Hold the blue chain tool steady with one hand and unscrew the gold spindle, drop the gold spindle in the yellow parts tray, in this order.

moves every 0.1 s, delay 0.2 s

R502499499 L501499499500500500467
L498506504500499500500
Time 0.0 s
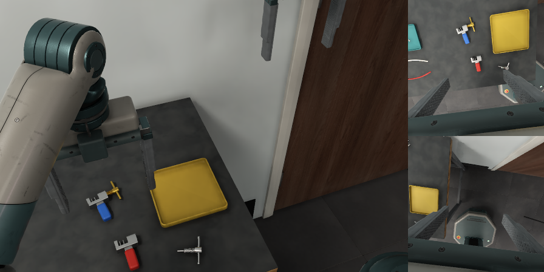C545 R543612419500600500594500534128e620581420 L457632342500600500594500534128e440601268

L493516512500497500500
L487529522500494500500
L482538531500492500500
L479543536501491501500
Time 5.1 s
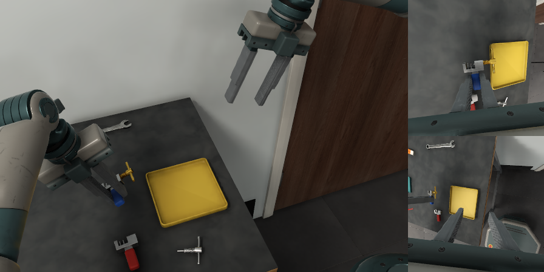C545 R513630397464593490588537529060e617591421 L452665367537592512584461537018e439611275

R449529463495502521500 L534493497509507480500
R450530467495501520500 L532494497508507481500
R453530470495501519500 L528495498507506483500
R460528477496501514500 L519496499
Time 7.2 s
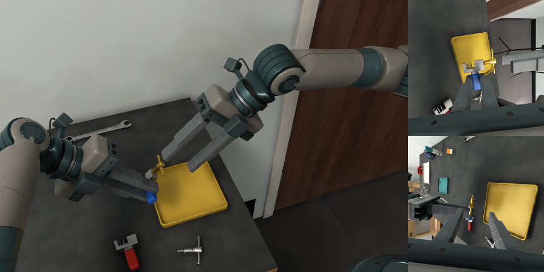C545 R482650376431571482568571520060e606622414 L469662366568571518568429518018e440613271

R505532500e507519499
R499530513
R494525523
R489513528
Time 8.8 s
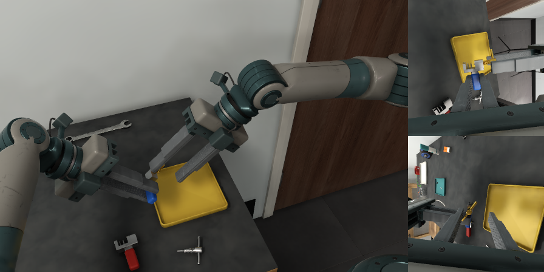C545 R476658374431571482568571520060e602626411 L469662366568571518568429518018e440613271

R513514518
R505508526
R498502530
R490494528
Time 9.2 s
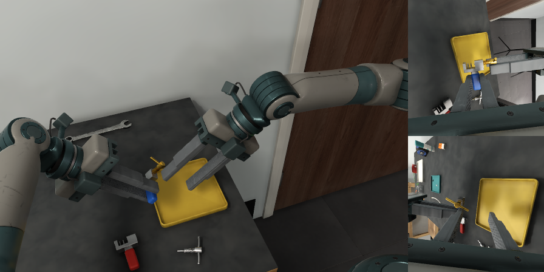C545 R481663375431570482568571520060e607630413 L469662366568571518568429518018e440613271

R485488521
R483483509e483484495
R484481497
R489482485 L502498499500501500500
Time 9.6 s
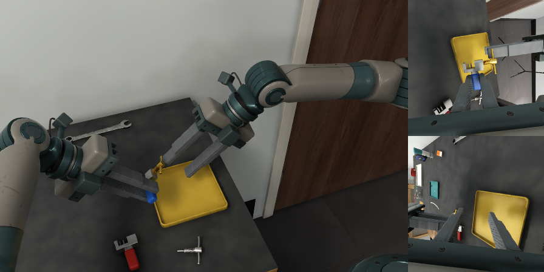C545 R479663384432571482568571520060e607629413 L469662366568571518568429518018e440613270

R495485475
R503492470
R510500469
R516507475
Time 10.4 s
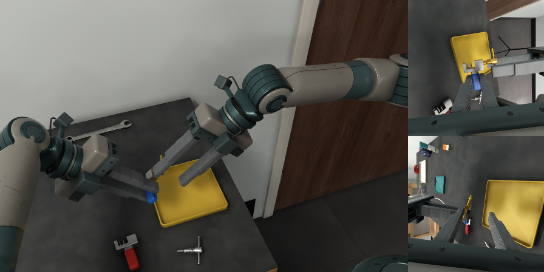C545 R478659373431571482568571520060e603626412 L469662366569571518568429518018e440613271

R504509527e508501504
R496500530
R489494528
R485486519
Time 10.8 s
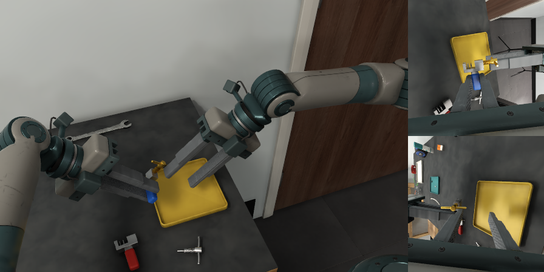C545 R481664378431570482568571520060e608630414 L469662367568571518568429518018e440613271

R483483508
R485481495
R489482484
R496486474
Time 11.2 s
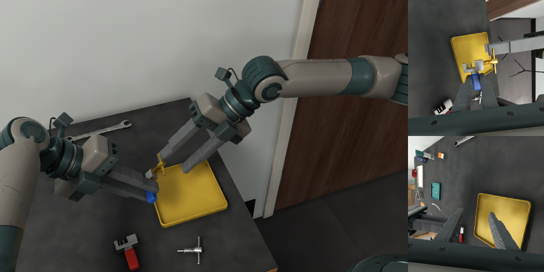C545 R477661385432571482568571520060e606626413 L469662367569571518568429518018e440613271

R504493469
R511501470e500501500
R517508475e505506502
R520513486
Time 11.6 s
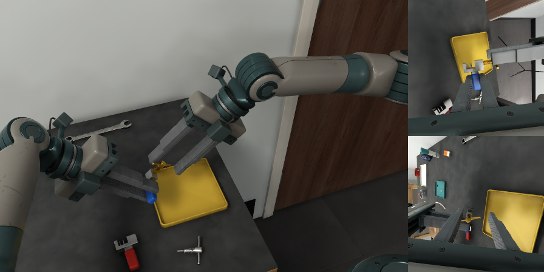C545 R474657379432571482568571520060e602624411 L469662366569570518568429518018e440613271

R520516497
R516515511
R510512521
R502507528
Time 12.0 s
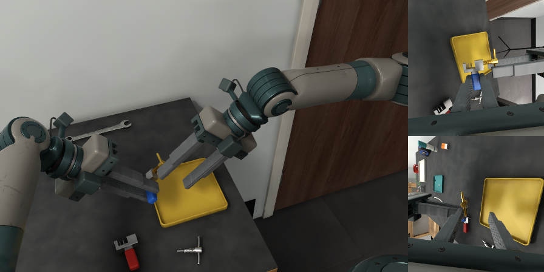C545 R480660373431570482568571520060e605626413 L469662366569571518568429518018e440613271

R495500530
R488492527
R484486519
R483482505
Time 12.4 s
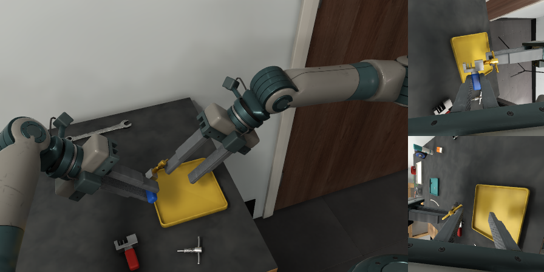C545 R481664381431571482568571520060e609629414 L469662367568571518568429518018e440613271

R485481493
R491483481e485488494
R496487475e488491495
R500492478e493494497
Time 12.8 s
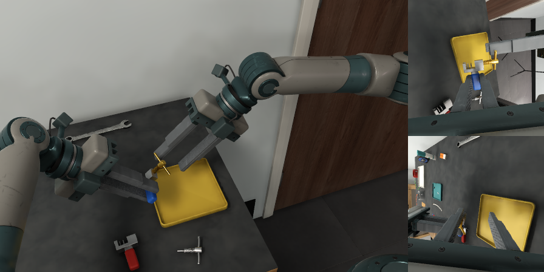C545 R475659385432571482568571520060e604625413 L469662366569570518568429518018e440613271

hold
hold
hold
hold
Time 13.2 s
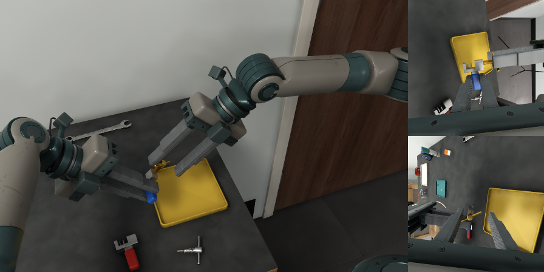C545 R474656378431571482568571520060e602622412 L469662366569571518568429518018e440613271

R498494498
R495489496500500500474
R495489496
R498493497
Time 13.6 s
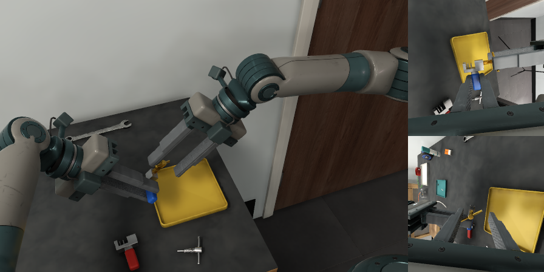C545 R474655378431571482568571520060e602622412 L469662366569571518568429518018e440613271

hold
hold
R502498500500500500466
hold
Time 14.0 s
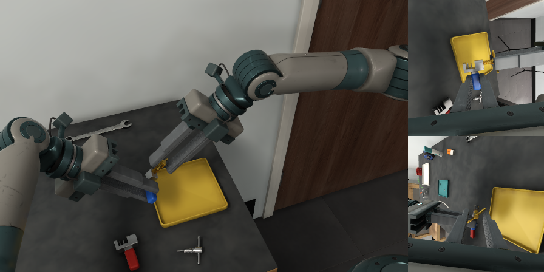C545 R473653377432571482568571520034e600620411 L469662366569571518568429518018e440613271

R501499499
hold
R501499499509491503500
R501499500524476506500
R501498500538461510500
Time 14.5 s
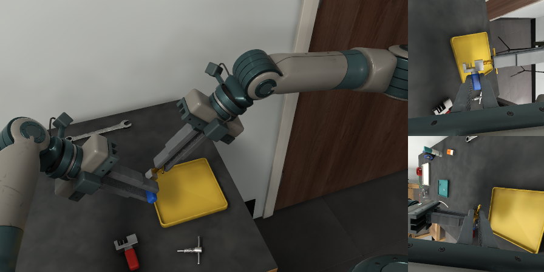C545 R473653377432571482568571520010e600620411 L469662366569571518568429518018e440613271

R501498500546453512500
R501498499549450512500e499481502
R502498499550449513500
R502498499550449513500
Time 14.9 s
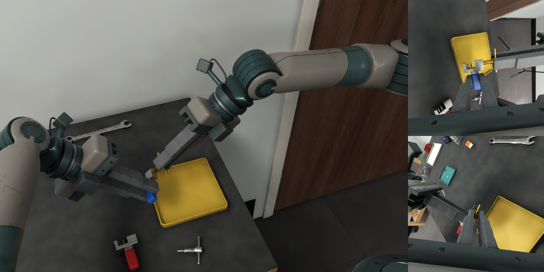C545 R473653377432571482546561564010e600617412 L469662367568571518568429518018e440613271

R501499499550449513500
R501498500550449513500e497483500
R501498499550449513500
R502498499550449513500
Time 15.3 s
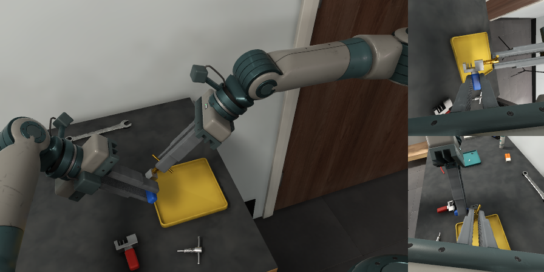C545 R473653377432571482490515598010e601611413 L469662366568571518568429518018e440613271

R502499499550449513500
R502498500550449512500
R501498500550449512500
R501498500550449512500e498489498
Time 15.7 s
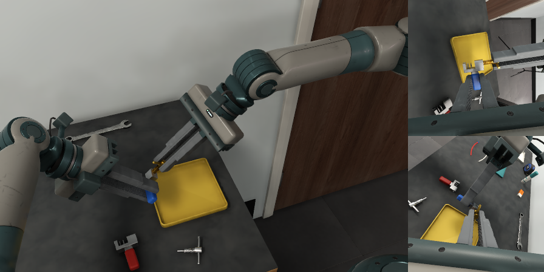C545 R473653377432571482439459568010e601606413 L469662366568571518568429518018e440613271

R501499499550448513500
R502499499550448513500
R502499499549449513500e499490499
R503497500541458510500
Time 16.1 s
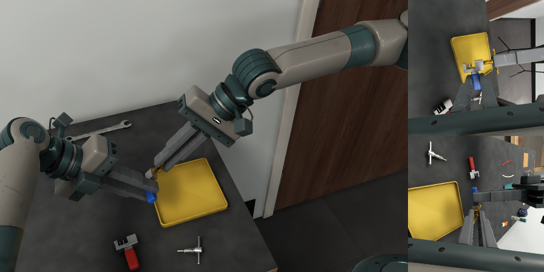C545 R473653377432571482429430493010e601602413 L469662367569570518568429518018e440613271

R504495500526473506500
R505495500512488503500
hold
R503497500
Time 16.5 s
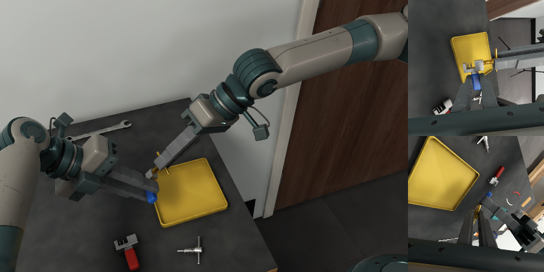C545 R473653377432571482457442431010e601599413 L469662366569571518568429518018e440613271

hold
hold
hold
R507493501
